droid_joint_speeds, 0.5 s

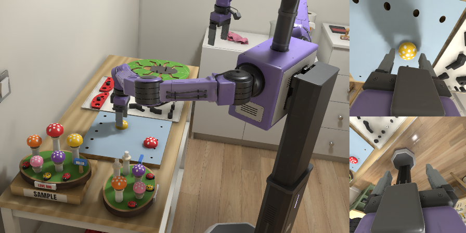R joints 148 43 58 115 99 103 -154, 396 -150 358, 0 0 -100, 0 -100 0, 94. L joints 86 49 77 84 -66 -87 91, 560 281 60, 0 0 -100, 50 -87 0, 66. Torso joints 821. Camera -463 1342 983, 49 -70 -52, -79 -61 8

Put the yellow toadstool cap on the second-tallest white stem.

[0.00, 0.00, 0.00, 0.00, 0.00, 0.00, 0.00, 0.00, -0.04, -0.03, -0.04, -0.04, -0.05, 0.09, -0.04, 0.30, 0.000]
